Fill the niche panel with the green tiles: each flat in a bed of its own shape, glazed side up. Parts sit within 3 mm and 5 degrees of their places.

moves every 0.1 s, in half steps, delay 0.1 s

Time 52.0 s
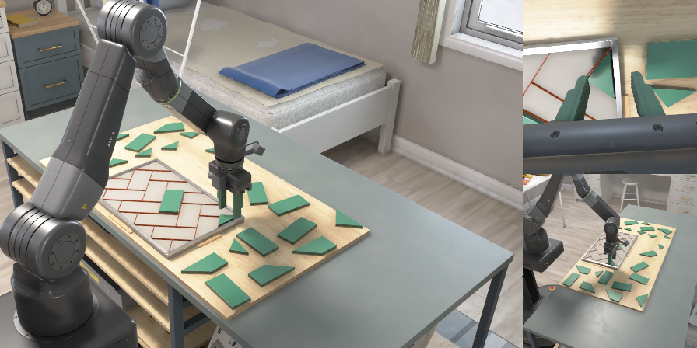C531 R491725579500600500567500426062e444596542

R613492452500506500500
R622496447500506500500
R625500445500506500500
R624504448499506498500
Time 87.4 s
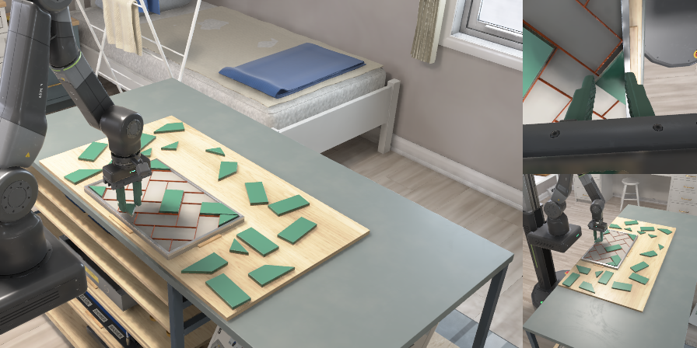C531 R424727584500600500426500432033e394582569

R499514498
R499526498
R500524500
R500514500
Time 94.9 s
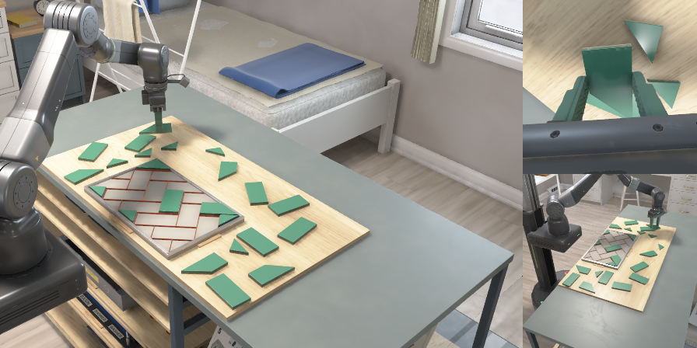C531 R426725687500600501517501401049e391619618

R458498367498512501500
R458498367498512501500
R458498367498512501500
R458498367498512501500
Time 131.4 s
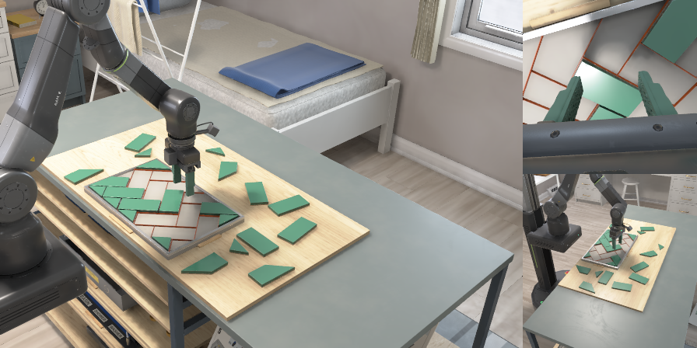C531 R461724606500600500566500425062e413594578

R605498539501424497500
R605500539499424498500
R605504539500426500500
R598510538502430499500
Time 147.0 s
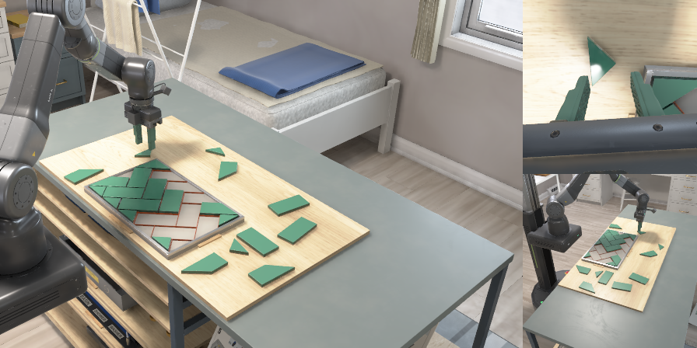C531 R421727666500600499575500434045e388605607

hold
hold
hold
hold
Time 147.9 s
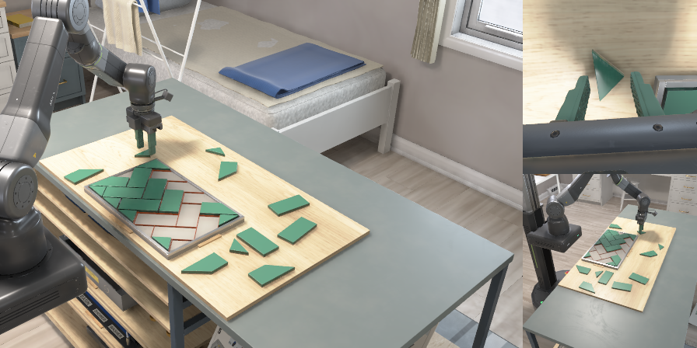C531 R421733667500600500573500432045e389609610

R499506498
hold
hold
R501498497501500502482
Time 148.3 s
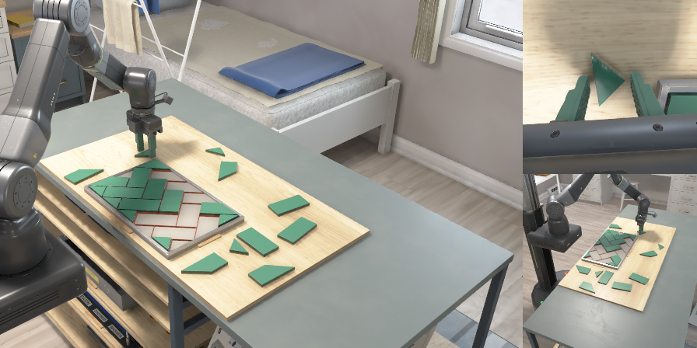C531 R421735667500600500574500432045e389609611

hold
hold
hold
hold
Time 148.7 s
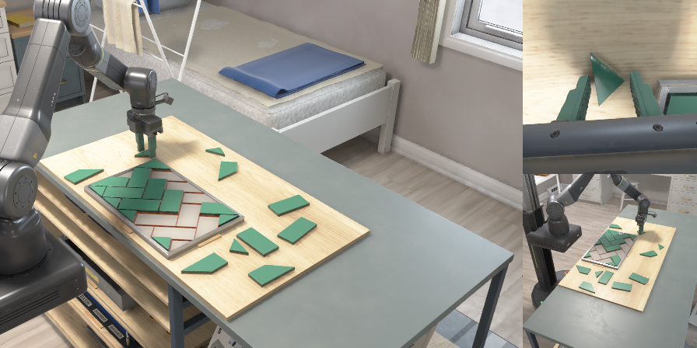C531 R421735667500600500573500432033e389610611

hold
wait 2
R499480498
R500464496
R496456486
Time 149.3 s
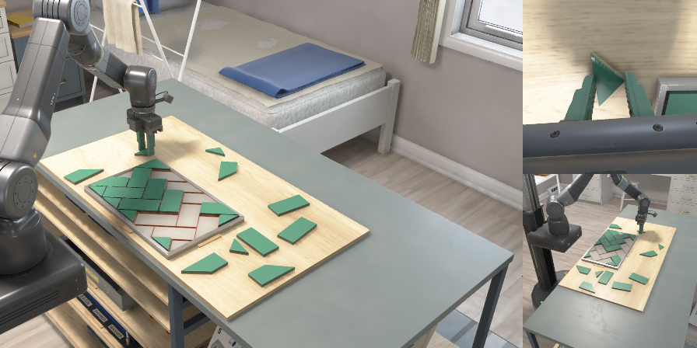C531 R421732667500600500574500432033e389609610

R495460471
R489468449500504500500
R483480427500506500500
R475490401500506500500
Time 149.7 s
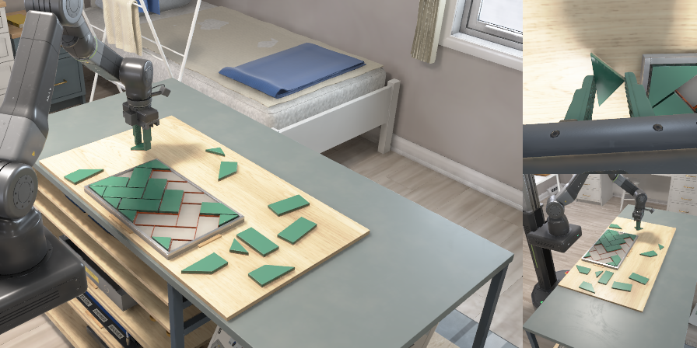C531 R419725659500600500572500431033e387602603

R474498386500506500500
R476504394500506500500
R480508413498506501500
R486510439497504499500
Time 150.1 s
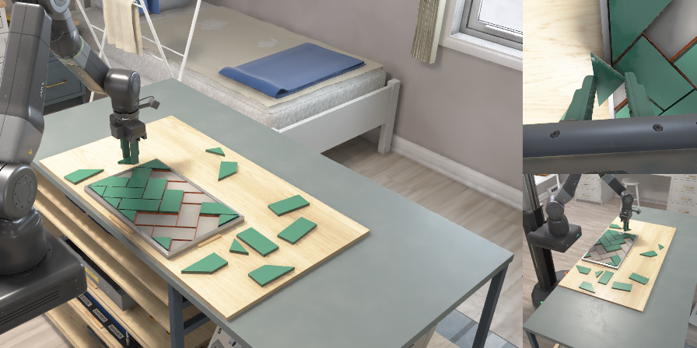C531 R414725638500600501569501428033e385592592

R491508461
R496504481500502500500
R499500494
hold
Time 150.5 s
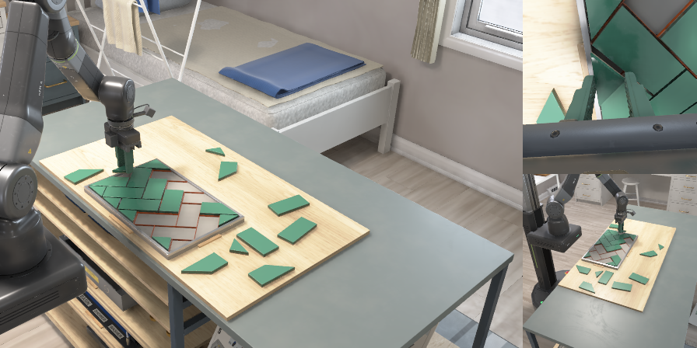C531 R412727631500600500568500426033e384590590

hold
R499508498
R499518498
R501518497
R501510497
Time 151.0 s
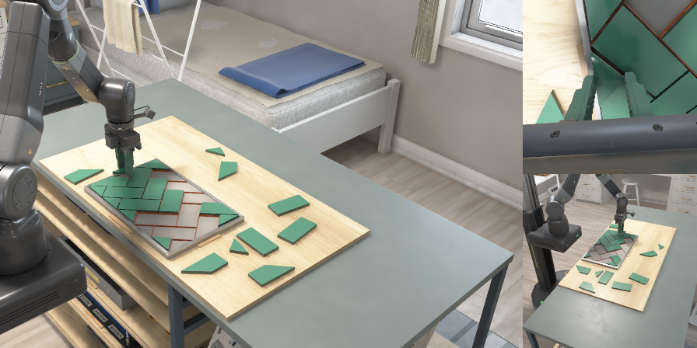C531 R412729631500600500568500426033e384592591

R501504497
R499502498500500500510
R499500498500500500506
hold
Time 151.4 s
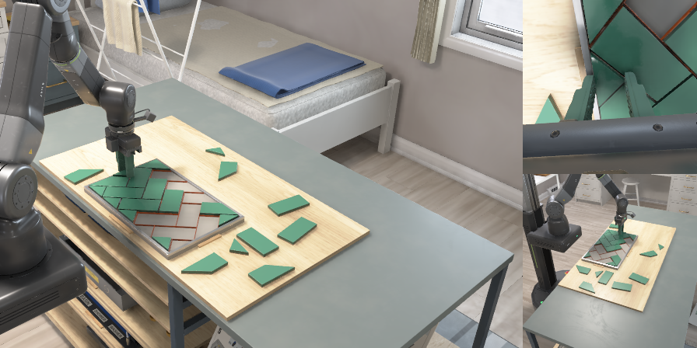C531 R412731631500600500568500426033e385593593

hold
hold
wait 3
R499488498
R497478499500500500523
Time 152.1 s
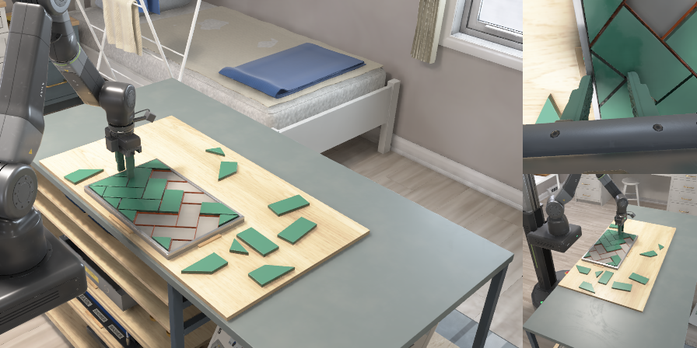C531 R412731631500600500568500426039e384592592

R484472500500498500500
R464472502500494500500
R430480503500490500500
R400490507500486500500
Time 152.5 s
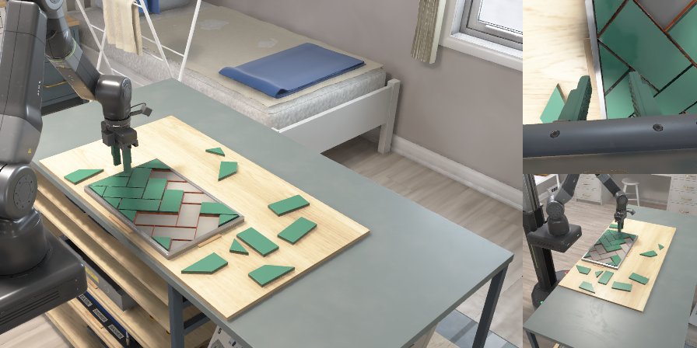C531 R409726632500600500569500428053e381590589

R386502510500486500500
R392512509501486502500
R418514506501488502500
R448512502
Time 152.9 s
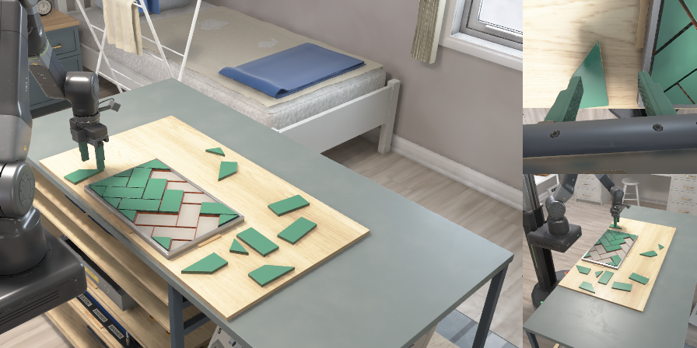C531 R384726634500600500577500436062e367589589

R477508500
R493502500501498502500
hold
R502498499500500500500
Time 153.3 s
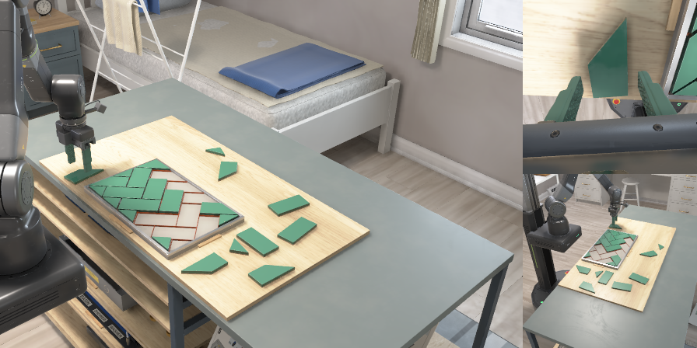C531 R379728634500600500578500438062e365589590

hold
hold
R498516497500502500500
R496530498
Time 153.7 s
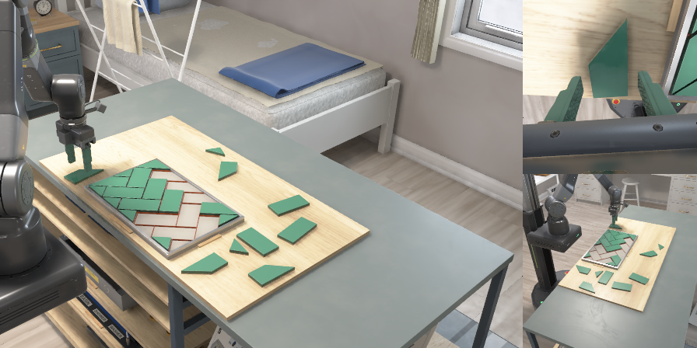C531 R380728634500600500578500438062e365590591

R496532498500502500500
R499522498
R501512497
R501506497
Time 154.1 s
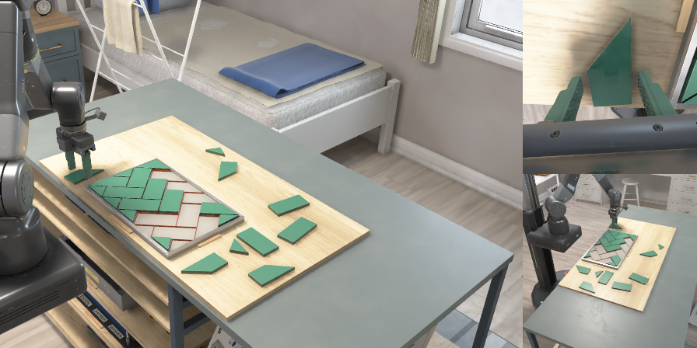C531 R379734634500600500577500437062e365593595

hold
R499500498
R499500498500500500483
hold
R502498499
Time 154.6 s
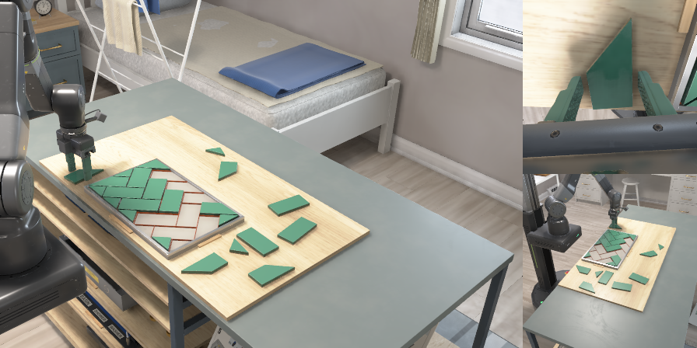C531 R379735634500600500577500437062e364593596

hold
hold
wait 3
R501482497
R503466498
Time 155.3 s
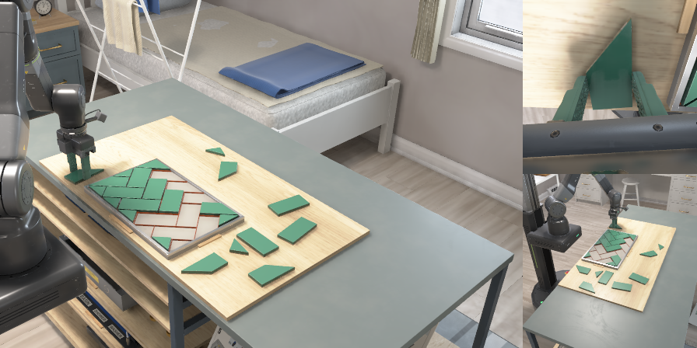C531 R379735634500600499577500437049e365592595

R514456496500506500500
R533458497500516500500
R568468498500530500500
R597480497500542500500
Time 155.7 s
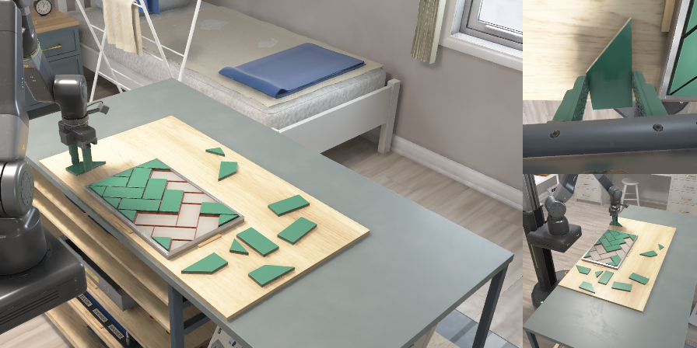C531 R384726634500600500572500431049e369588588

R618492497500552500500
R630496497502558499500
R637500497501560497500
R636502496499560498500
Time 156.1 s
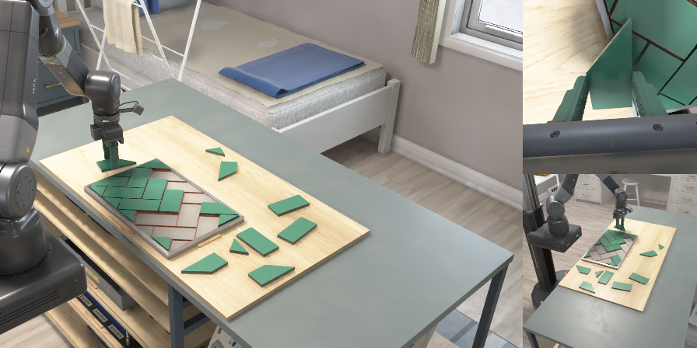C531 R406724634499600500545500411049e380589589

R627506496499556498500
R611510496501548497500
R579510496501534497500
R546506496500522500500
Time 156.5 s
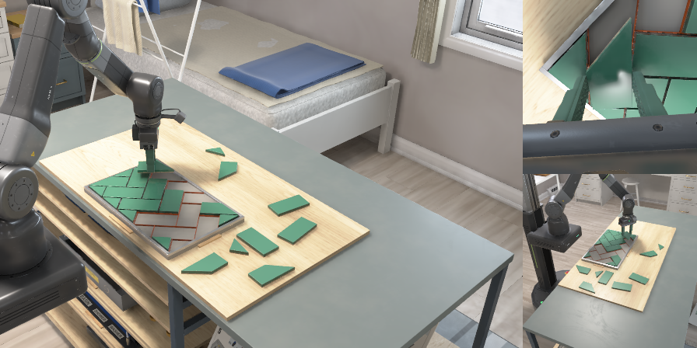C531 R435726633500600500503500400049e397595591

R521502497500510500500
hold
R500498500
hold
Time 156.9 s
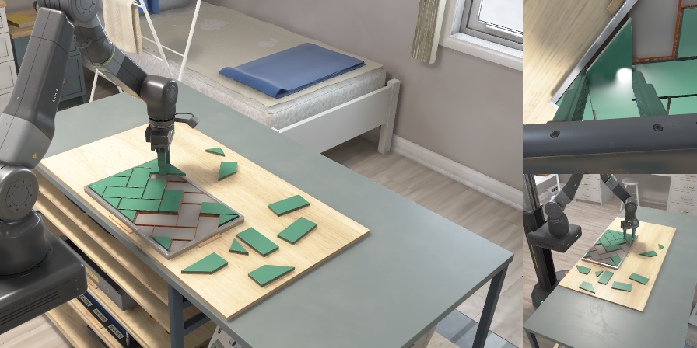C531 R439727633500600500496500400049e399596591

hold
hold
R499508498
R499518498
R499518498
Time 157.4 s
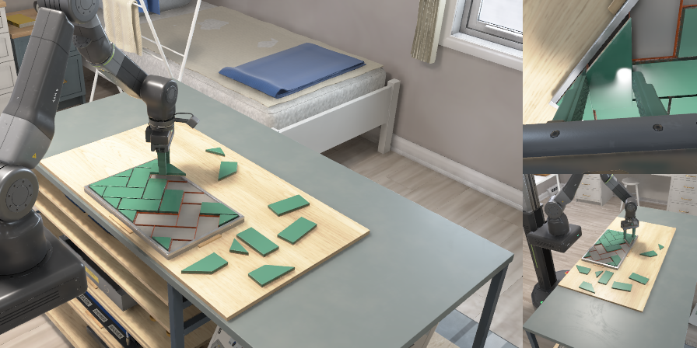C531 R439728633500600500496500400049e400597593

R499512498
hold
R499502498502500499510
R499500498500500500506
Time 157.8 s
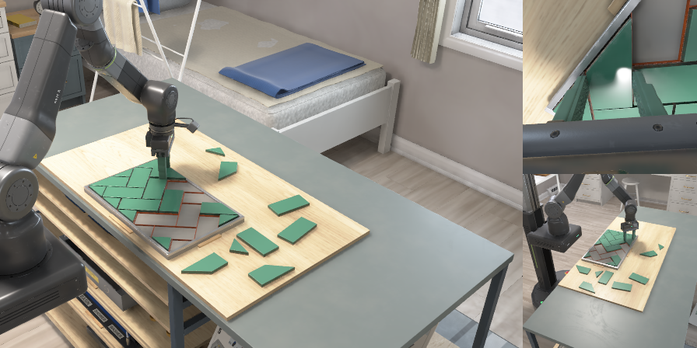C531 R439731633500600500496500400049e400598594

R499500498500500500500
hold
hold
hold
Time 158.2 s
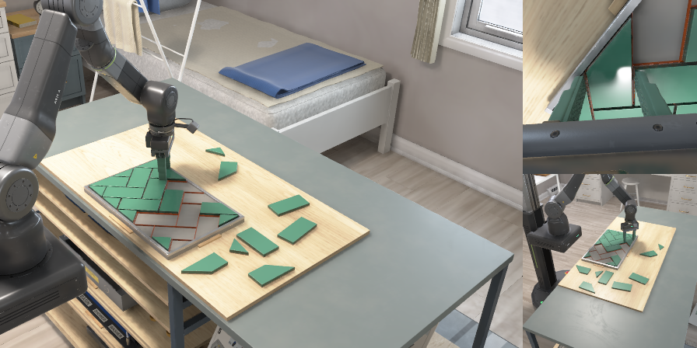C531 R439731633500600500496500400055e400598594

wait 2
R499486498
R500476500500500500490
R507470508500502500500
R518472520500506500500
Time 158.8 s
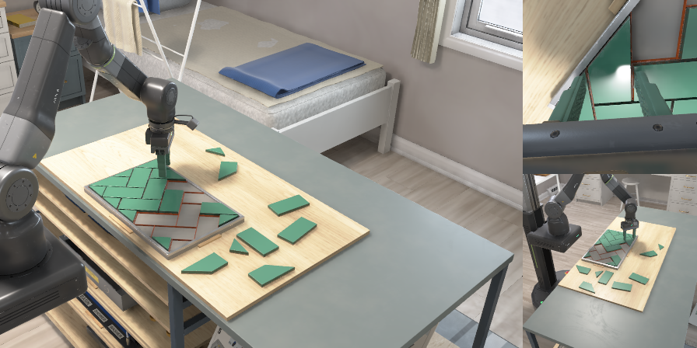C531 R439727634500600500496500400055e399596592

R536478542500512500500
R552486562500516500500
R569494583500522500500
R580498595500526500500
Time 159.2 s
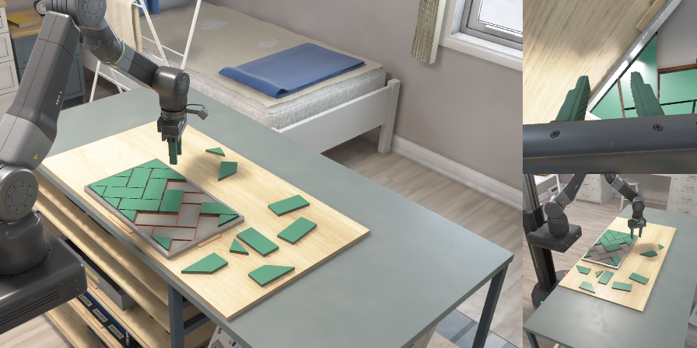C531 R450724647500600500484500401045e404602597

R585502599500526500500
R582504598502526499500
R572508588502524499500
R561512573502520499500
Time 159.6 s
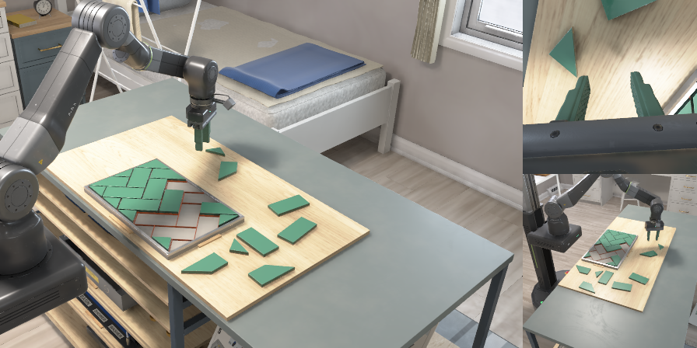C531 R467725668499600499466499406045e413620609

R542514549502512499500
R526512529502508499500
R511504512
hold
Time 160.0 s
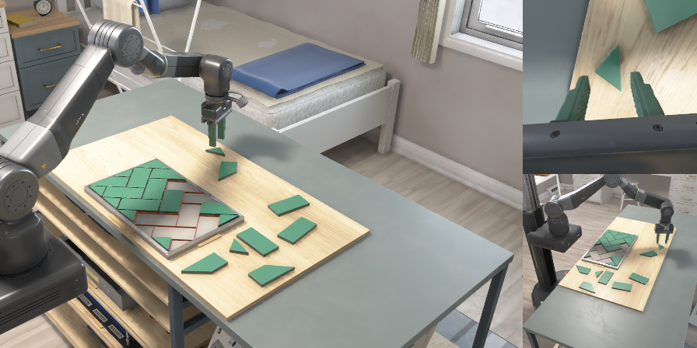C531 R474728675500600500459499409045e417629613

hold
hold
R499516498
R499530498
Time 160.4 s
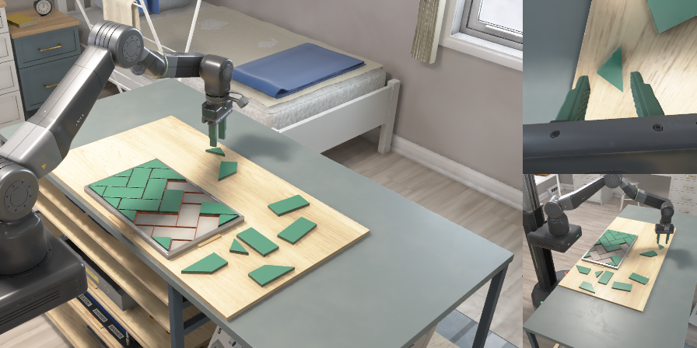C531 R474728676500600500459500409045e417629613

R499532498
R499522498
R499512498
R499506498
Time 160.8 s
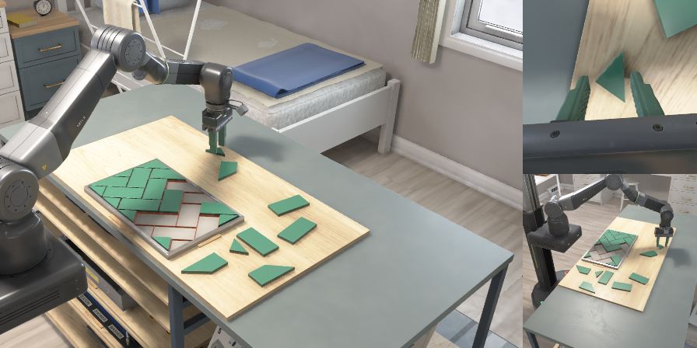C531 R474734676500600500459500409045e418633615

hold
hold
R499498498500500500482
hold
hold
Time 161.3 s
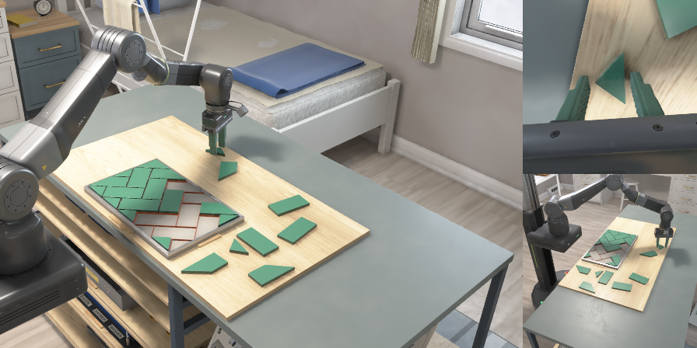C531 R474735676500600500459500409038e418633615

hold
hold
R501498497
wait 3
R499482498
R498464497
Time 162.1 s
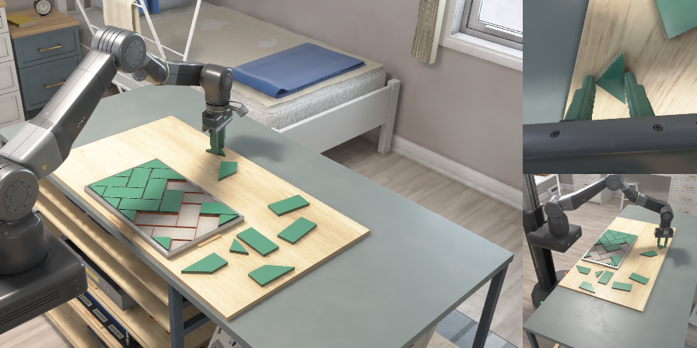C531 R474735676500600500459500409033e418633615

R495454487
R490458471500504500500
R482468445500506500500
R474480423500508500500
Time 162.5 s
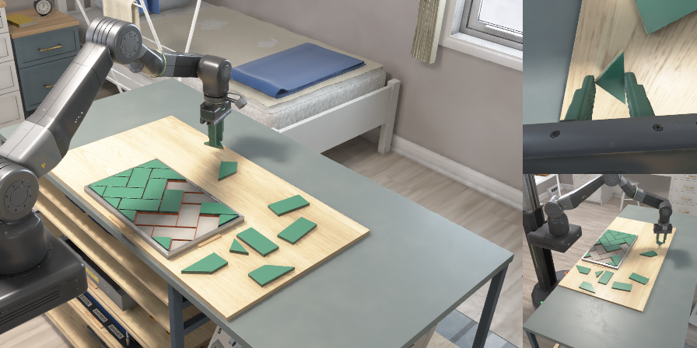C531 R472726670500600500457500410033e416623610

R464490398500512500500
R459494381500514500500
R456496371500514500500
R453498370498514501500
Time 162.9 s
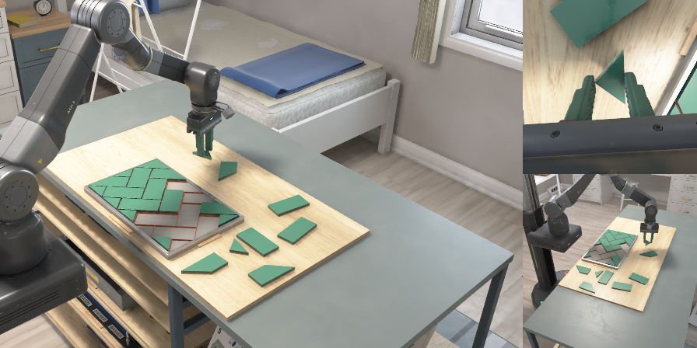C531 R465725650500600501450501413033e413610601

R453500370498514501500
R455500369498514501500
R455498369498514501500
R453498370498514501500
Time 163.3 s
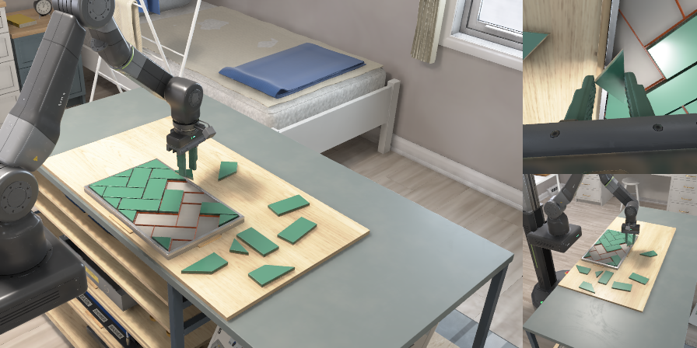C531 R455725622500600500442500419033e408597587

R454498372500514500500
R454498372500514500500
R454500372498514501500
R456502375498514501500
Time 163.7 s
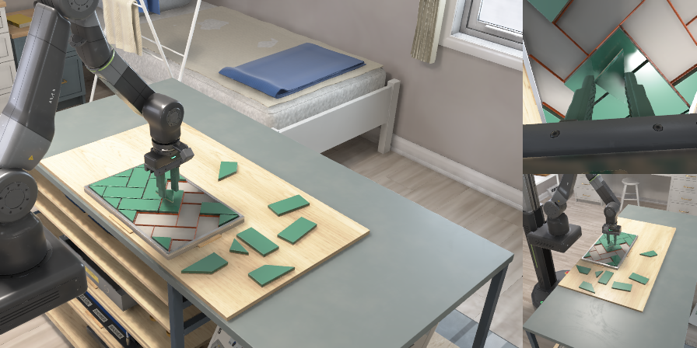C531 R445725595500600501433501425033e404587573

R462506390497512499500
R468508412499510498500
R478510441
R486508464498504501500
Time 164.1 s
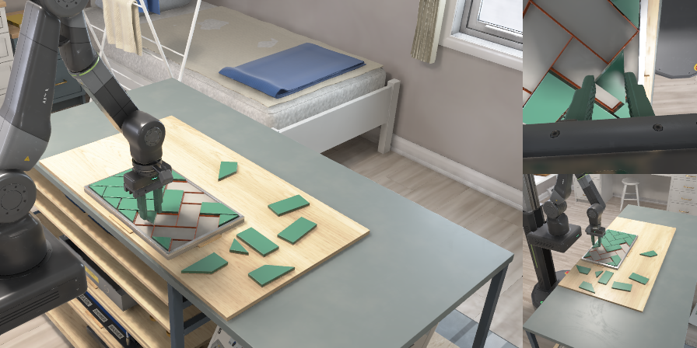C531 R437726572500600501427501431033e402583563

R494504482498502501500
R499500494
hold
hold
hold
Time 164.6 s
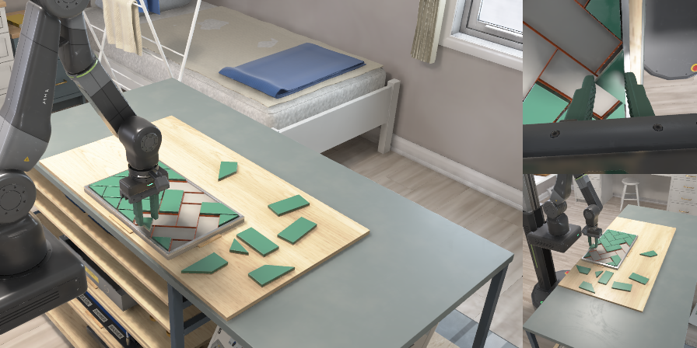C531 R437727570500600500427500432033e403583562

hold
R498500501
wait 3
R500514500
R500526500
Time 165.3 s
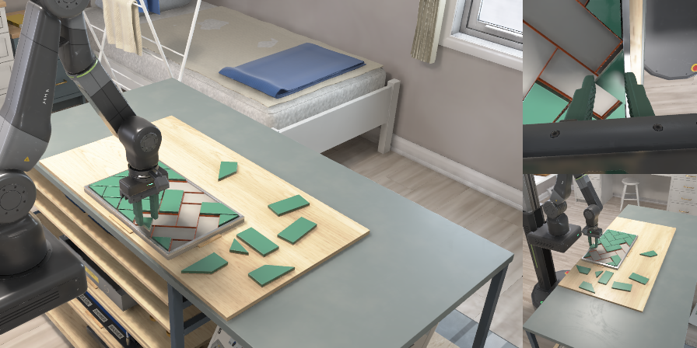C531 R437728570500600500427500432033e404583563

R499524498
R499512498
R497506499
R497502499500500500510
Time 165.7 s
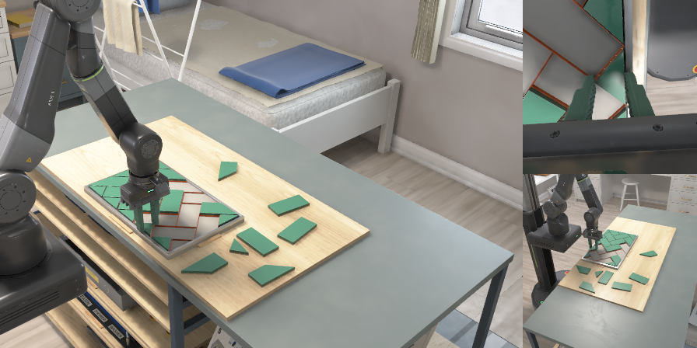C531 R437732570500600500427500432033e407585566

R499500498500500500506
hold
hold
hold
hold
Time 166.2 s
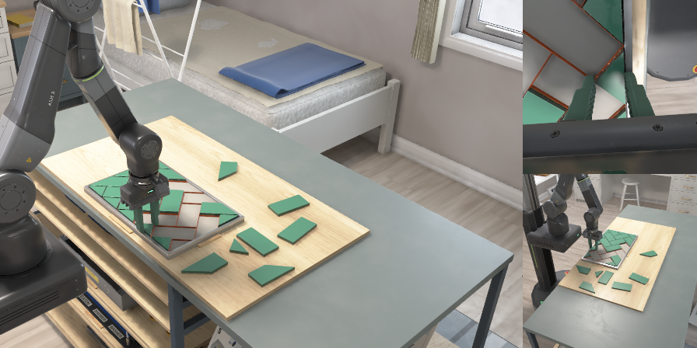C531 R437732570500600500427500432039e407586566

hold
hold
R498486501
R500474500500500500521
R512468497
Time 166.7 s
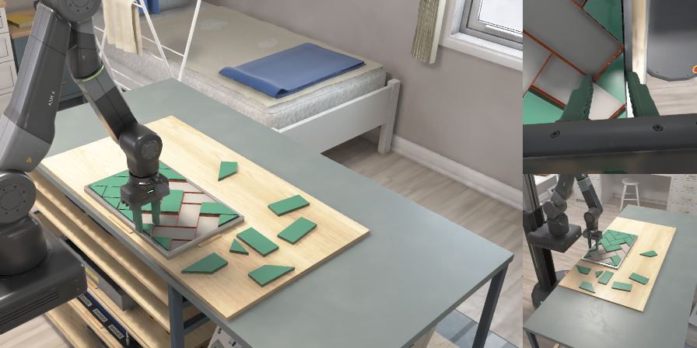C531 R437730571500600500427500432039e405584564

R529468495
R558476492
R584486486
R610494483500502500500
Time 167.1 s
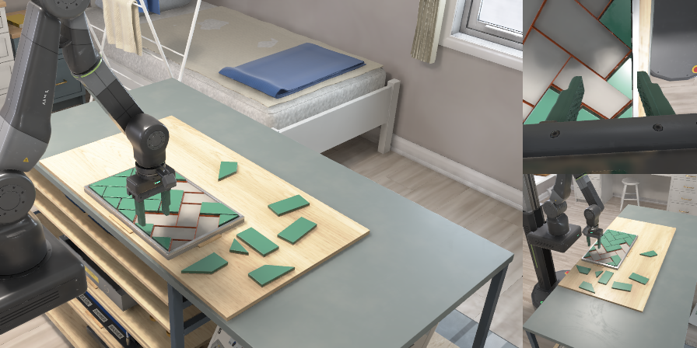C531 R443725570500600500427500432060e405583560

R627498480
R634500480
R634500480
R632500481499502498500
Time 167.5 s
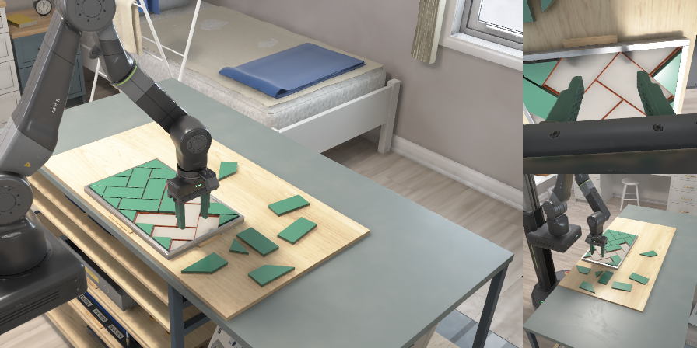C531 R473724565499600500426500433060e423591557

R630504481
R616510481
R598514485
R567512492
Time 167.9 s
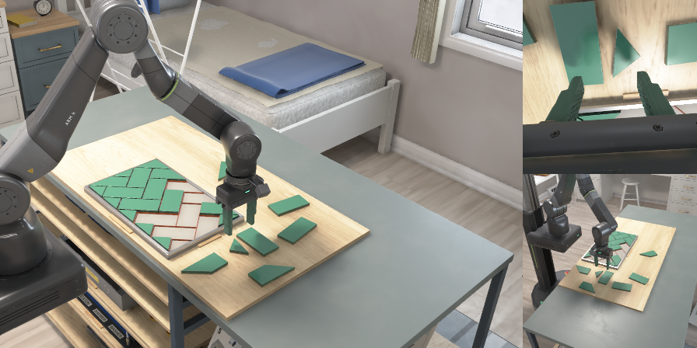C531 R499726561499600500426499433060e437601556

R539510496
R515504498
hold
hold
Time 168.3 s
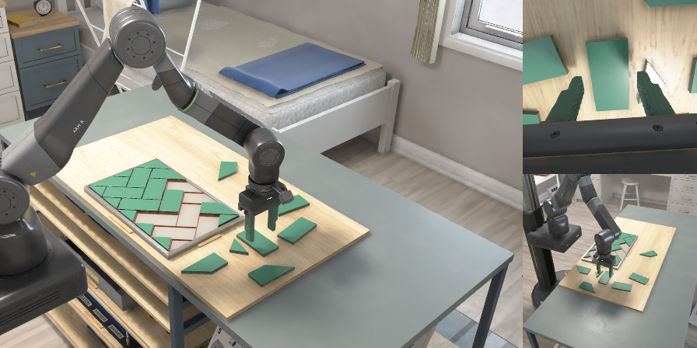C531 R507728560499600500426499433060e441604556

R497498499
hold
hold
hold
R496498500
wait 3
R498514501
